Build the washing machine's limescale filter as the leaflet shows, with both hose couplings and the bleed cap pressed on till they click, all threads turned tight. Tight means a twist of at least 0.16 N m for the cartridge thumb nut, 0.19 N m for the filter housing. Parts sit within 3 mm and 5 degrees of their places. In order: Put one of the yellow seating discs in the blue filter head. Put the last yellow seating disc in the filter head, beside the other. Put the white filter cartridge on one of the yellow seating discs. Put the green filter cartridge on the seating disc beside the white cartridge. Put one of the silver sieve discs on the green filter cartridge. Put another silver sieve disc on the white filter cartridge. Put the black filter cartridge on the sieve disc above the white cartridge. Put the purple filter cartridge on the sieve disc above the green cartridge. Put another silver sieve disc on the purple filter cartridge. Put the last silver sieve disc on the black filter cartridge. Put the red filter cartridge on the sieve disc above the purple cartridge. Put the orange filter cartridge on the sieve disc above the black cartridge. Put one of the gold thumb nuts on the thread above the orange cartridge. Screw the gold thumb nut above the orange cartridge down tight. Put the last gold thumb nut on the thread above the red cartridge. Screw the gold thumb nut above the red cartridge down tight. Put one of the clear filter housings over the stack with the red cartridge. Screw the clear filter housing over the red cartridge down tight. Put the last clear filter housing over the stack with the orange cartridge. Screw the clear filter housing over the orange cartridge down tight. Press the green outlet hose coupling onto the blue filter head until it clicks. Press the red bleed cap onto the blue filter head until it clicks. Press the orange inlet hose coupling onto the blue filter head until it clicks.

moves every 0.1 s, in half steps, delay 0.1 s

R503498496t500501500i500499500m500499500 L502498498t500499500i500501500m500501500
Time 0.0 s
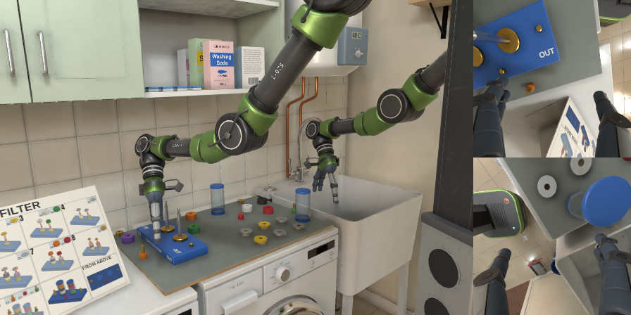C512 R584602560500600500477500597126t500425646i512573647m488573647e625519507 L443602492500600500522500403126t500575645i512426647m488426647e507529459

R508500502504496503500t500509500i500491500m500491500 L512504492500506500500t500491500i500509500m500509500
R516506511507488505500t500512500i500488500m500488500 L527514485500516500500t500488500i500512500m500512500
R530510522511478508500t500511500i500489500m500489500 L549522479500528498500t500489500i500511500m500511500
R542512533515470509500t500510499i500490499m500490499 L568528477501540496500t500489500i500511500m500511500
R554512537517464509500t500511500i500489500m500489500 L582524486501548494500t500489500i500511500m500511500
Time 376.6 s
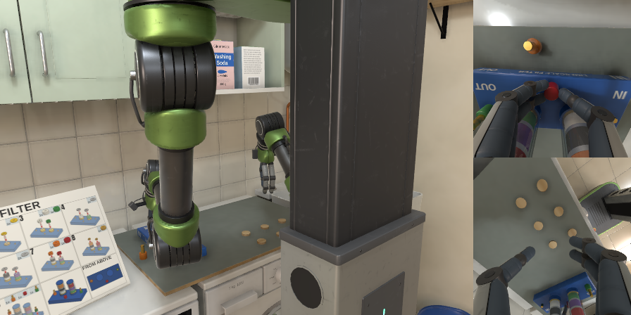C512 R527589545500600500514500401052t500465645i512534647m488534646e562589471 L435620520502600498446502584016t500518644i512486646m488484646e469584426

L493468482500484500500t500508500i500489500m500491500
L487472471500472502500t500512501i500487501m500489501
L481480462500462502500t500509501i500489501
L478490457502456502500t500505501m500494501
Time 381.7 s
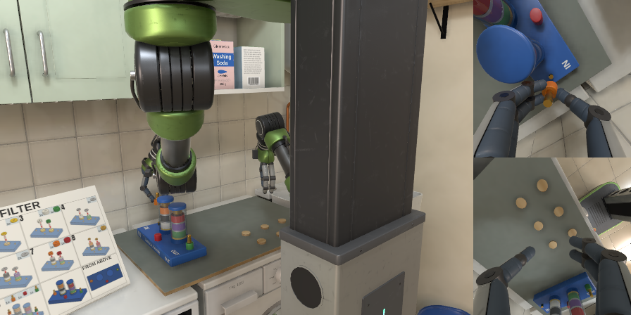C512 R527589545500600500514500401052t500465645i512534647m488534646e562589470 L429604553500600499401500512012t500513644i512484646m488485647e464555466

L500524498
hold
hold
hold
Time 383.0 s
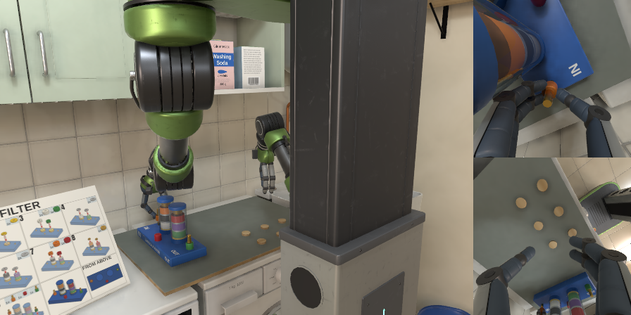C512 R527589545500600500514500401052t500465645i512534647m488534646e562589471 L428616553507600501400507505011t500513644i512484646m488485646e462553467

L501520496
L501522496
L500526498
L501534496
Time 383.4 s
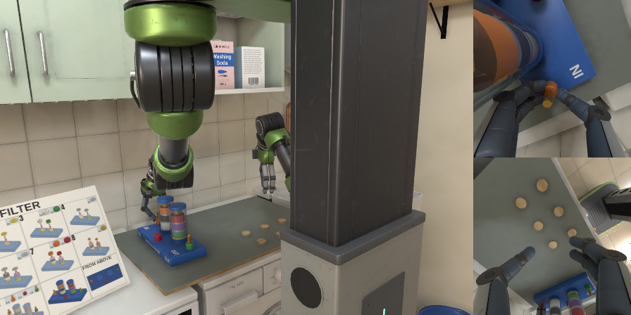C512 R528589545500600500514500401052t500465645i512534647m488534646e562589470 L428619553507600502400507505011t500513644i512484646m488485646e462553468

L501538496
L501536494500500500500
L501530496t500469481i500526488m500528486
hold
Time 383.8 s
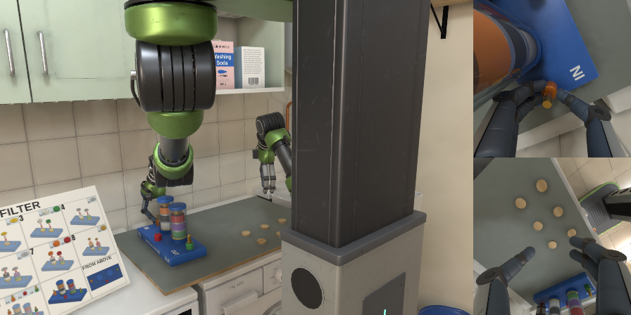C512 R528589545500600500514500401052t500465645i512534647m488534646e562589471 L428621553507600502400507505011t500512643i512484646m488485646e462551468

hold
hold
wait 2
L503512494
L503500496
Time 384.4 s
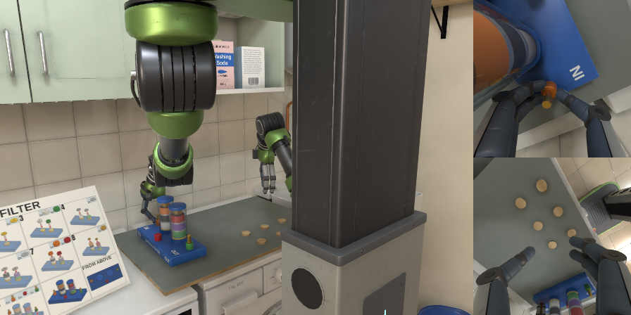C512 R528589545500600500514500401052t500465645i512534647m488534646e562589471 L428621553508600502400507505011t500512643i512483646m488485646e461551469

L503494496
L503492496
L503492496
L503492496
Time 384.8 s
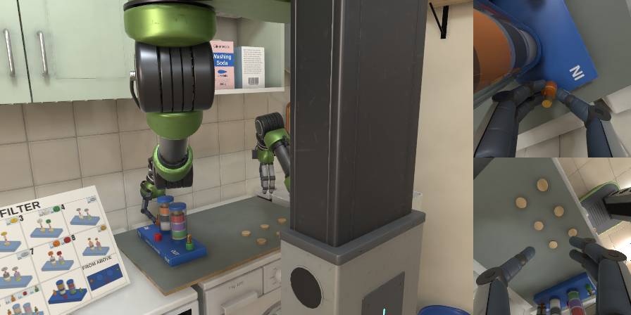C512 R527589545501600500514500401052t500465645i512534647m488534646e562589471 L428620553508600501400508505011t500512643i512483646m488485646e462553468

hold
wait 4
L501492496t500483492i500514495m500515494
L501490496t500499500i500501500m500501500
L501488496t500501500i500499500m500499500
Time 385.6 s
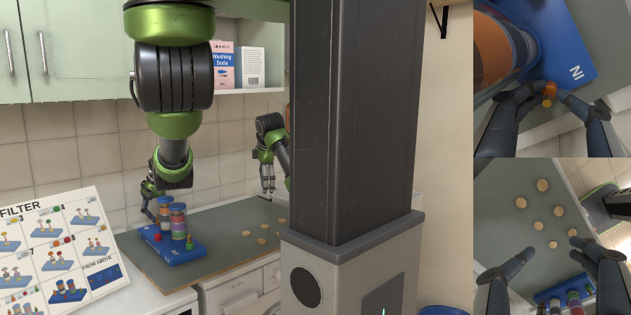C512 R527589545500600500514500401052t500465645i512534647m488534646e562589470 L428620553507600502400507505013t500513644i512483646m488484647e462553467

L501482496t500502500i500497500m500498500
L501460496t500503499i500496499m500497499
L501434496t500508500i500492500m500492499
L501404496t500509501i500495500
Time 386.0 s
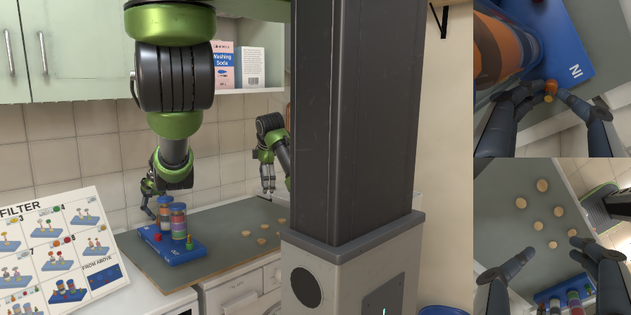C512 R528589545500600500514500401052t500465645i512534647m488534646e562589470 L428615553507600502400507505020t500518644i512479646m488481647e462554467

L502380492t500508501m500494500
L507364485500502500500
L513362476500504500500
L526378450500510502500
